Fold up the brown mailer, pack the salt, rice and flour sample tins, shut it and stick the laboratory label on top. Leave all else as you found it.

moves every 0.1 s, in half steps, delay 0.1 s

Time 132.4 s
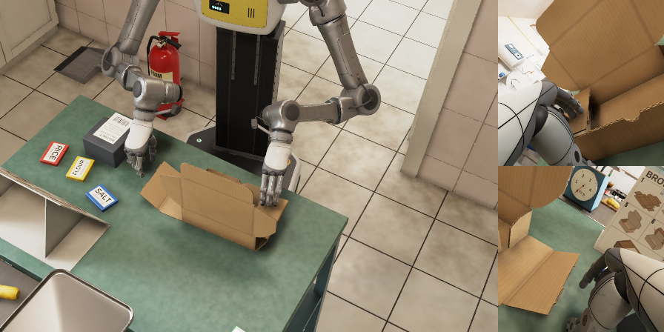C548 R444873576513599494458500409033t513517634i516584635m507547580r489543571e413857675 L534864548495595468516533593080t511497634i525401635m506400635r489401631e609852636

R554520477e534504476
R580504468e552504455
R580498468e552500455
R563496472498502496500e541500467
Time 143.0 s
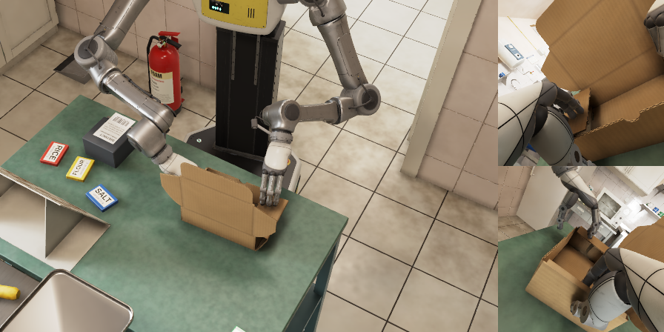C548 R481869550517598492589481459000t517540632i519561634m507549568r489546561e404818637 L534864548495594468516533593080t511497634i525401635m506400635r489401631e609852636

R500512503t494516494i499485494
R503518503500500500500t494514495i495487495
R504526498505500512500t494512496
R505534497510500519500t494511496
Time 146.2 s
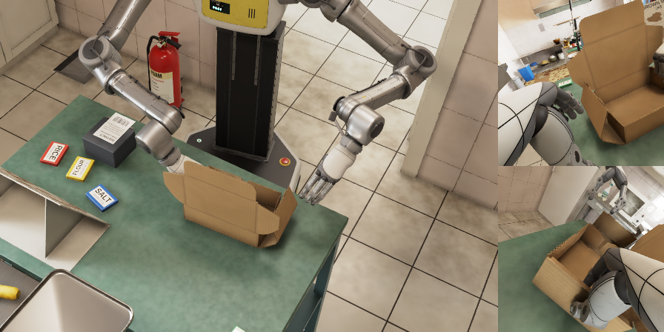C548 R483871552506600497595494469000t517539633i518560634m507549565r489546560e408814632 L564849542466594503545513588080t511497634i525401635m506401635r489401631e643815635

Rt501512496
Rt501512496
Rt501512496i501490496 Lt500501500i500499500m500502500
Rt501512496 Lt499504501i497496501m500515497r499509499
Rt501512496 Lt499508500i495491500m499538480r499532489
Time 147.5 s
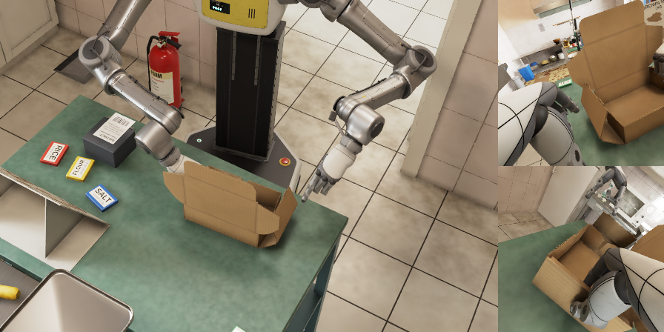C548 R483871552507600497595493470000t517539633i518560633m507549566r489546560e408814632 L564849542466594503545513588072t509510633i516391635m506453581r489457573e644815635

Rt501512496 L497502476508520497500t502488500i500509500
Rt501512496 L495502475510522495500t502489500i500510500
Rt501512496 L491512474504526498500t502490500i500510500
Rt501512496 L485528471496530505500t502489501i500510500
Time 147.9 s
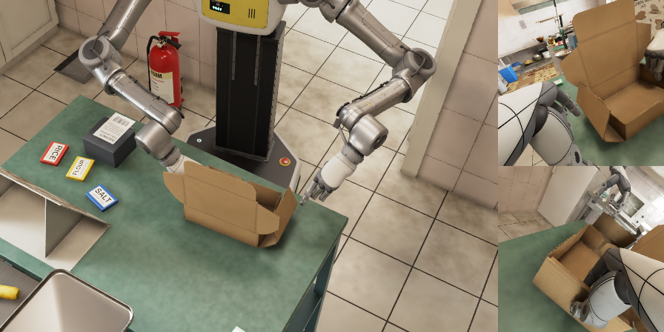C548 R483871552507600497595493470000t517539633i518560633m507549566r489546560e408814632 L564850538470594513558507581051t511495634i516402636m506452580r489457572e641811627

Rt501512496 L483542470491532508500t502489501i500510500
Rt501512496 L481542470489534509500t501496500i500504500
Rt501512496 L477534478489534509500t500498500i500504500
Rt501512496 L474522488489536509500t500499500i500504500
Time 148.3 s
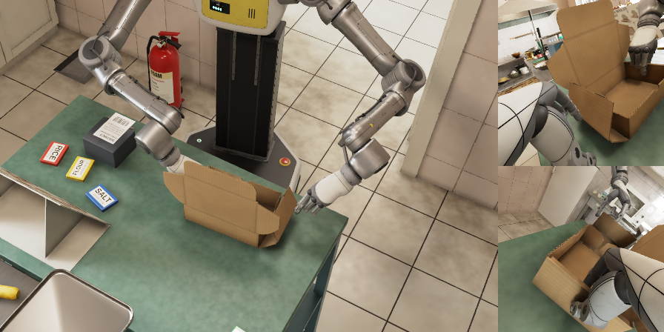C548 R483871552506600497595493470000t517539633i518560633m507549566r489546560e408814632 L560858532468593516575515565036t513485634i516412636m506452580r489457572e633816620

Rt501512496 L475508495488536511500t500499500
Rt501512496 L474496496488536511500t500499500i500502500
Rt501512496 L474490496488536511500i500503500
Rt501512496 L471484497488536511500t500494499i500508499m501500498r500500498
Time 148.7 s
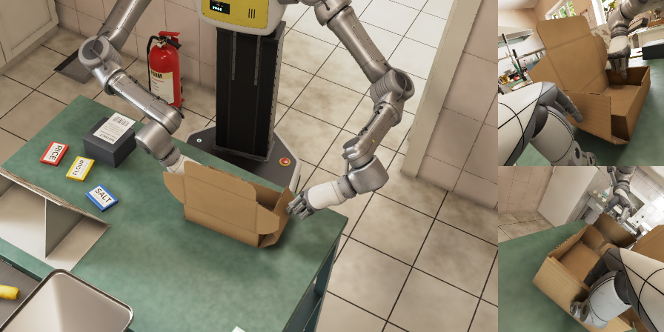C548 R483871552506600497595493470000t517539633i518560633m507549565r489546560e408814632 L555860530465592517587526542033t513484634i516416636m506453580r489457572e624819613

Rt501512496 L469480497488536511500t501488498i501512498m501500496r500500497
Rt501512496 L469482497488534508500t500500499i500497500m500500501r500500501
Rt501512496 L467486498488534508500t499504501m500500502r500500502
Rt501512496 L467488501488536511500i499489501r500500502
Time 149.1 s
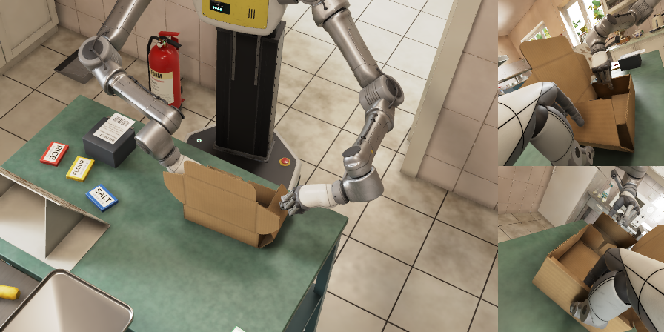C548 R483871552507600497595493470000t517539633i518560633m507549565r489546560e408814632 L549856529462591518592535517025t514478633i517422635m507453579r489457571e615819606

Rt501512496 L466492503487536510500i499493500
Rt501512496 L465494501485536508500i499495500
Rt501512496 L463500503485534508500
Rt500512496 L462504504487534510500
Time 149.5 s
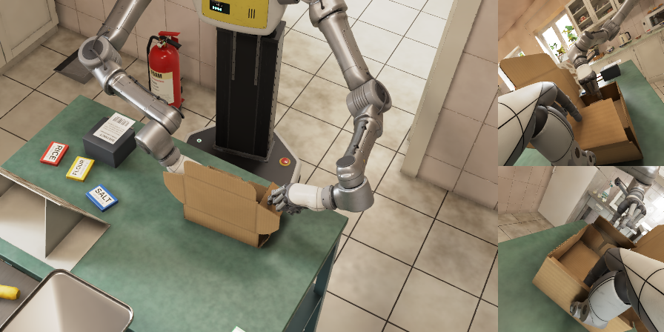C548 R483871552507600497595493470000t517539633i518560633m507549565r489546560e408814632 L542855529460590518590542489034t513483635i516413635m507453580r489457572e605818599

Rt500512496 L462510504487534510500i500500501
Rt500512496 L465514504487532510500i500501500
Rt500512496 L469522508492524506500i501502500
Rt500512496 L474528512t500498499
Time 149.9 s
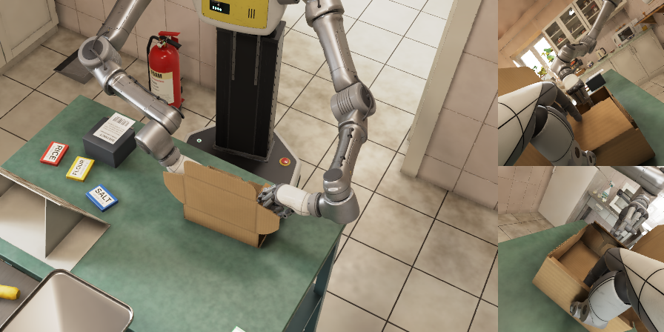C548 R483871552507600498595493470000t517539633i518560633m507549565r489546560e408814632 L535858529457588519581547465034t513483635i516413636m507453580r489457572e592815592

Rt500512496 L482532511499502502500t501492499i501506500m500500499r500500498
Rt500512496 L493532508500500503500t501492499i501507500m500500497r500500497
Rt500512496 L500530503503500505500t500493499i500507499r500500497
Rt500512496 L502528501503500505500t500493499i500506499m500500497r500500497
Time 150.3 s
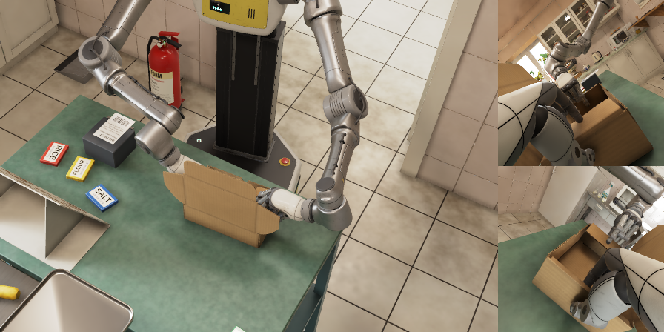C548 R483871552506600497595493470000t517539633i518560633m507549565r489546560e408814632 L532864531456587521579549463028t514479634i517417636m507452578r489457569e587816591

Rt500512496 L499526504t500493499i500506499m500500497r500500497
Rt500512496 L496524505t500495500i500504500m500500497r500500497
Rt500512496 L492520506495500490500t499498500i500501500m500500497r500499497
Rt500511496 L488520511493500481500t499500500r500499499
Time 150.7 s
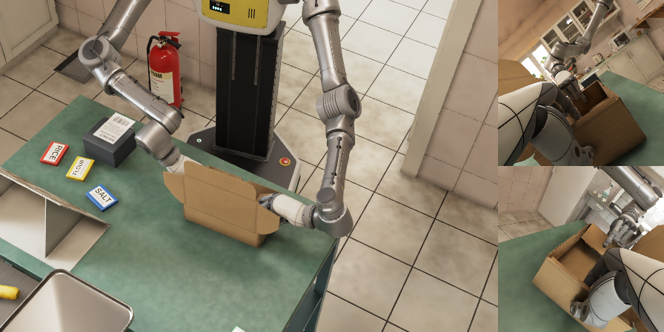C548 R483871552506600497595493470000t517539633i518560633m507549566r489546560e408814632 L533868530454586521578550463024t514476633i516420635m507452573r489456566e582814589

Rt500512496 L488514511493500481500t499500500i500498500m500501502
Rt500512496 L491504511m500501505r500500502
Rt500512496 L492500509t500499500m500501507r500500503
Rt500512496 Lt500499500m500501507
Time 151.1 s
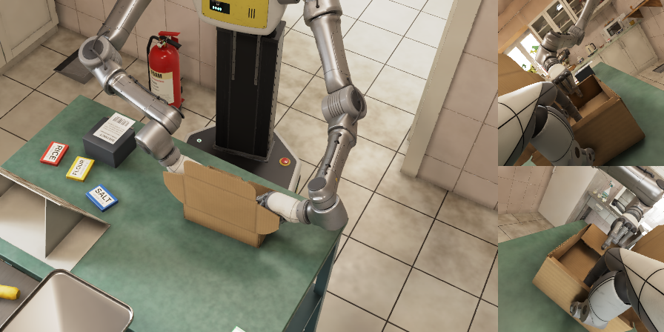C548 R483871552507600498595493470000t517539633i518560633m507549565r489546560e408814632 L532869531463591517583540461028t514479634i516417635m507453570r489456566e586818592

Rt500512496 Lr500500502
Rt500512496 Li500499500m500500506r500501502
Rt500512496
Rt500512496 Lm499499506
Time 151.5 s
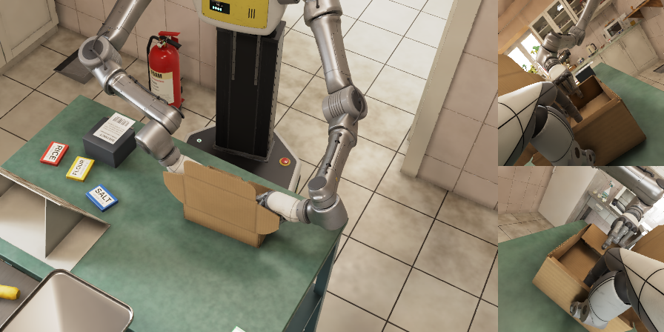C548 R483871552507600497595493470000t517539633i518560633m507549565r489546560e408814632 L532868531463591517583541461029t513481634i516416635m507454572r489456569e587818592

Rt500512496 Lt500498500m499499506
Rt500512496 Lr500500501
Rt500512496
Rt500512496 L498504506500500494500t501490499i501508500
Rt500512496 L499500504498500490500m500500504r500500499e507494498
